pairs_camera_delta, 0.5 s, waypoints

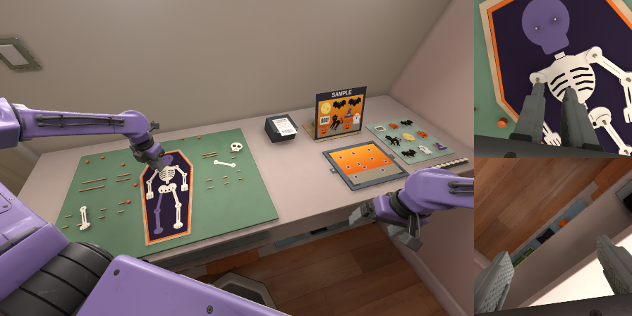R 390 194 503, 0 64 77, -96 -22 18, 94. L -310 33 680, 0 64 77, 94 26 -22, 22. Base. Head 16 50. Camera 1410, 0 -64 -77

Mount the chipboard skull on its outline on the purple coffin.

R: position x=+2 y=+1 z=+0 rotation rx=+0.1 ry=-0.1 rz=+0.1 | L: position x=+3 y=-1 z=-1 rotation rx=+0.0 ry=+0.3 rz=+0.4 | base forward=+0 left=+0 turn_left=-7.7
